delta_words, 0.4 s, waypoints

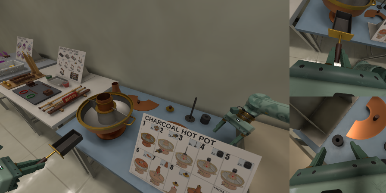R 379 508 363, -53 82 -21, -36 1 93, 78. L -404 483 224, 38 68 63, 86 0 -51, 17. Base. Head -16 36. Camera 642, 0 59 81, 100 0 0

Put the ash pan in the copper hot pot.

R up 1 near 1 L right 35 down 103 away 50 ccw 2 close 17 B500500500 E500501
